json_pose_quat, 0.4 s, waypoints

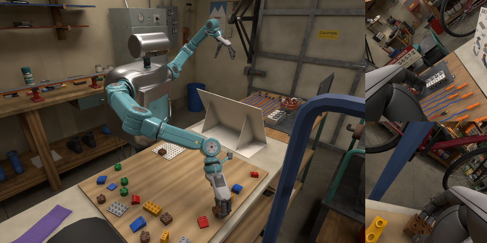R 663 -402 42, 0 0 -100, 67 -74 0, 25, tips 15 26 124, 24 66 125, 6 67 125. L 347 478 407, 0 0 -100, -100 0 0, 96, tips 15 12 123, 21 -106 124, 4 -106 125. Base. Camera 795 -937 657, -42 79 -45, 88 48 1
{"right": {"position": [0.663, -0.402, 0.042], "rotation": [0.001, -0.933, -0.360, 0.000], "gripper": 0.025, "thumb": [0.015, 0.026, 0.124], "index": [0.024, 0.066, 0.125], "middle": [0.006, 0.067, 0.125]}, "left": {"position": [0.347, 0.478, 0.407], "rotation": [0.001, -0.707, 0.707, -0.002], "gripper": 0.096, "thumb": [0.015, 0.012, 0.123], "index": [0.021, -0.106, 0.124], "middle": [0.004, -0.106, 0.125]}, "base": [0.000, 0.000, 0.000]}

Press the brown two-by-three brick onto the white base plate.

{"right": {"position": [0.629, -0.346, 0.081], "rotation": [0.001, -0.908, -0.420, -0.001], "gripper": 0.010, "thumb": [0.019, 0.062, 0.109], "index": [0.021, 0.046, 0.118], "middle": [0.005, 0.050, 0.117]}, "left": {"rotation": [0.002, -0.707, 0.707, -0.003]}}
